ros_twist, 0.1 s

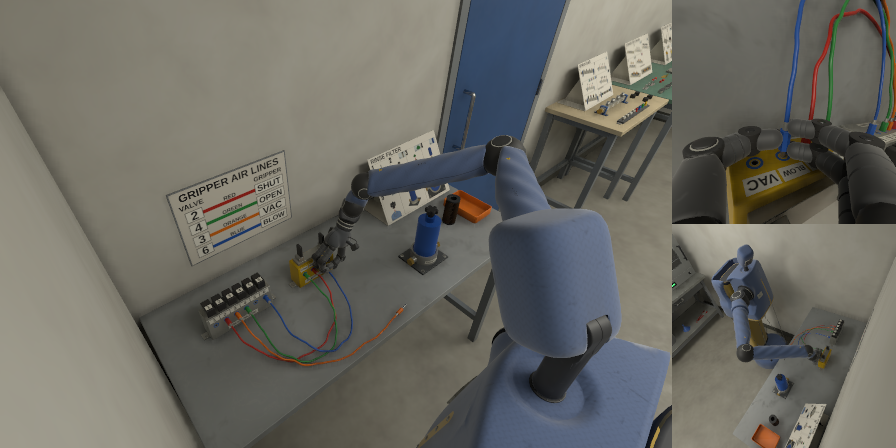R 789 -331 58, 7 49 -87, 5 87 50, 5, tips 0 -13 158, 15 13 159, -15 15 160. Base. Camera 80 354 1098, 53 -56 -64, -73 -68 -1

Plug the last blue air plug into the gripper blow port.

twist: {linear: {x: 0.000, y: 0.000, z: 0.000}, angular: {x: 0.00, y: 0.00, z: 0.00}}
gripper: {position: 0.022}
thumb: {thumb_x: 0.000, thumb_y: -0.052, thumb_z: 0.013}
index: {index_x: 0.000, index_y: 0.043, index_z: 0.008}
middle: {middle_x: 0.000, middle_y: 0.044, middle_z: 0.010}
cmd_vel: {linear: {x: 0.000, y: 0.000}, angular: {z: 0.00}}
